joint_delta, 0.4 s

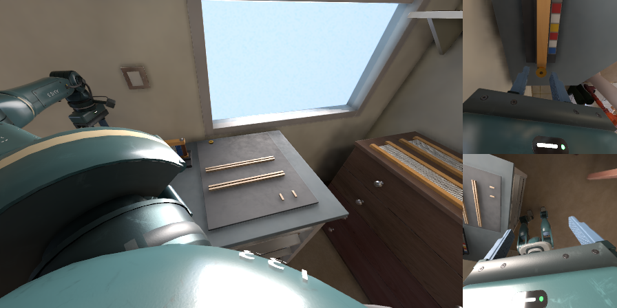R joints 150 30 -117 91 -41 98 -128, 390 -146 473, 0 0 -100, 0 -100 0, 110. L joints 83 119 -89 61 -85 88 78, 59 776 186, -1 0 -100, -69 -73 0, 42. Torso joints 454. Base. Head 47 42. Camera 86 61 549, 51 54 -67, 73 -68 0

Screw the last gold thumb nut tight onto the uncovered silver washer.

R499502499505498496501500 L517459507550478511750500 T503 B500500500
